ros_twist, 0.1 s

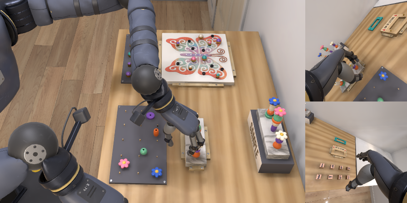R 587 -185 243, 0 0 -100, 100 0 0, 96, tips 15 -12 123, 21 106 124, 4 106 125, -13 107 122, -28 104 102. L 613 138 90, 0 0 -100, -100 -5 0, 41, tips 15 -19 124, 24 -75 126, 6 -75 125, -10 -40 66, -22 -39 59. Camera 782 -426 890, -28 62 -73, 91 41 0

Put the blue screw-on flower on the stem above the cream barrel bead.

right_twist: {linear: {x: 0.000, y: 0.000, z: 0.000}, angular: {x: 0.00, y: 0.00, z: 0.00}}
right_gripper: {position: 0.096}
right_thumb: {thumb_x: 0.000, thumb_y: 0.000, thumb_z: 0.000}
right_index: {index_x: 0.000, index_y: 0.000, index_z: 0.000}
right_middle: {middle_x: 0.000, middle_y: 0.000, middle_z: 0.000}
right_ring: {ring_x: 0.000, ring_y: 0.000, ring_z: 0.000}
right_little: {little_x: 0.000, little_y: 0.000, little_z: 0.000}
left_twist: {linear: {x: -0.063, y: -0.076, z: -0.028}, angular: {x: -0.02, y: -0.01, z: 0.70}}
left_gripper: {position: 0.041}
left_thumb: {thumb_x: 0.000, thumb_y: 0.000, thumb_z: 0.000}
left_index: {index_x: 0.000, index_y: 0.000, index_z: 0.000}
left_middle: {middle_x: 0.000, middle_y: 0.000, middle_z: 0.000}
left_ring: {ring_x: 0.000, ring_y: 0.000, ring_z: 0.000}
left_little: {little_x: 0.000, little_y: 0.000, little_z: 0.000}
